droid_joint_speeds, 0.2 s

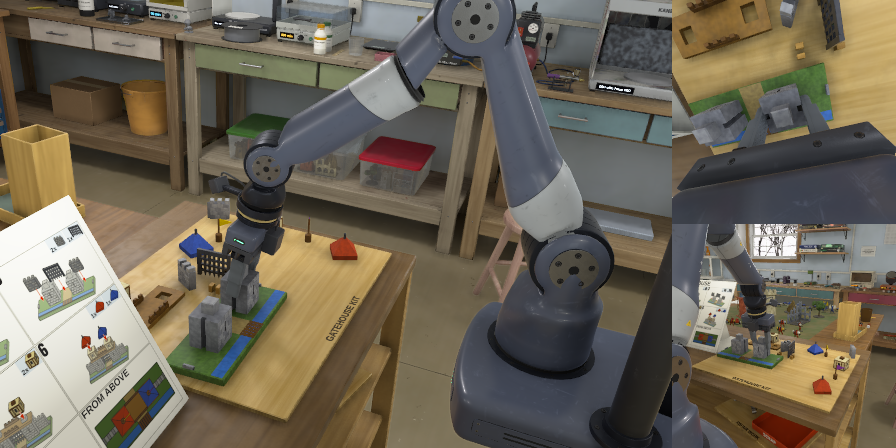R joints -13 35 91 -3 41 12, 534 105 74, 21 1 -98, 6 -100 0, 47. Torso joints 487. Base. Camera 119 879 622, 29 -85 -45, -93 -35 7

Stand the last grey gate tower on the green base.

[0.00, 0.03, 0.01, 0.00, -0.04, 0.00, 0.63, 0.000, 0.000, 0.000, 0.00]
